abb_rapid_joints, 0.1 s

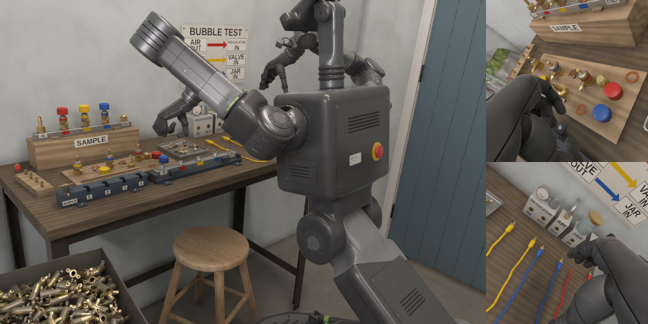R joints 119 58 -71 122 -97 98 -119, 452 -224 234, 0 0 -100, 100 0 0, 96, tips 15 -12 123, 21 106 124, 4 106 125, -13 107 122, -28 104 102. L joints 139 25 -127 109 89 -87 130, 509 178 98, -1 0 -100, -57 -82 1, 19, tips 16 -22 107, 18 -67 106, 6 -43 74, -10 -40 66, -21 -39 60. Torso joints 168. Base. Camera -509 857 479, 67 -66 -35, -69 -73 6
T_ROB_R: MoveAbsJ [119.3,58.2,-71.2,121.5,-96.5,97.6,-118.6], vmax, fine, tool0;
T_ROB_R: g_MoveTo 96.0;
T_ROB_R: Set_thumb [14.9,-12.0,123.1];
T_ROB_R: Set_index [21.1,105.6,124.2];
T_ROB_R: Set_middle [3.9,106.3,125.3];
T_ROB_R: Set_ring [-12.6,106.7,121.6];
T_ROB_R: Set_little [-28.1,104.3,102.2];
T_ROB_L: MoveAbsJ [138.9,25.3,-126.6,109.5,88.7,-86.6,129.5], vmax, fine, tool0;
T_ROB_L: g_MoveTo 18.9;
T_ROB_L: Set_thumb [16.2,-21.6,107.5];
T_ROB_L: Set_index [17.6,-67.4,106.3];
T_ROB_L: Set_middle [6.1,-43.5,73.9];
T_ROB_L: Set_ring [-9.7,-39.9,65.6];
T_ROB_L: Set_little [-21.4,-39.2,59.6];
Set_torso [167.9];
Set_base [0.0,0.0,0.0];

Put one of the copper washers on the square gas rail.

T_ROB_R: MoveAbsJ [119.3,58.3,-71.2,121.6,-96.5,97.6,-118.6], vmax, fine, tool0;
T_ROB_L: MoveAbsJ [131.6,31.0,-126.5,109.4,78.8,-85.8,128.2], vmax, fine, tool0;
T_ROB_L: g_MoveTo 18.7;
T_ROB_L: Set_thumb [16.5,-22.6,106.3];
T_ROB_L: Set_index [17.2,-69.8,107.8];
T_ROB_L: Set_middle [6.1,-43.5,74.9];
T_ROB_L: Set_ring [-9.7,-40.9,66.3];
T_ROB_L: Set_little [-20.5,-39.2,60.0];
Set_base [-0.2,-0.2,0.0];
